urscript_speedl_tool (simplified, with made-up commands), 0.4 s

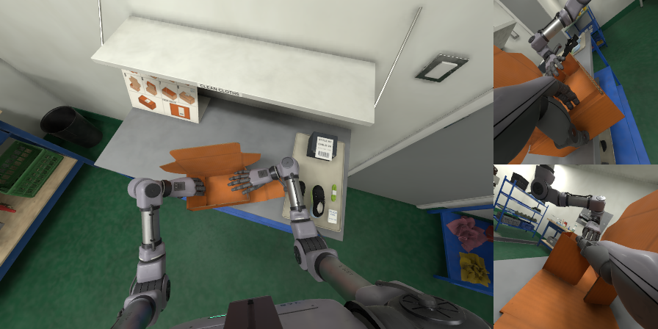R 8 773 179, -47 86 -20, -86 -50 -11, 28, tips 54 105 74, 30 142 99, 5 153 102, -20 145 98, -44 122 85. L -234 735 146, 8 99 10, -99 9 -14, 52, tips 15 -14 124, 24 -81 125, 5 -81 126, -14 -79 122, -35 -80 110. Base. Head -8 69. Camera 788, 0 93 36, 100 0 0

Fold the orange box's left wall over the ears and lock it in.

right: speedl(in_tool([0.000, 0.000, 0.000, 0.00, 0.00, 0.00]), a=5)
right: rq_move(177)
right: set_thumb([0.000, 0.000, 0.000])
right: set_index([0.000, 0.000, 0.000])
right: set_middle([0.000, 0.000, 0.000])
right: set_ring([0.000, 0.000, 0.000])
right: set_little([-0.001, 0.001, -0.003])
left: speedl(in_tool([-0.021, 0.014, 0.023, -0.02, -0.47, 0.00]), a=5)
left: rq_move(144)
left: set_thumb([0.000, -0.007, 0.000])
left: set_index([0.000, 0.011, 0.000])
left: set_middle([0.000, 0.005, -0.001])
left: set_ring([0.000, 0.002, 0.000])
left: set_little([0.001, 0.005, 0.000])
set_base([0.000, 0.000, 0.000])
set_head([0.00, 0.00])
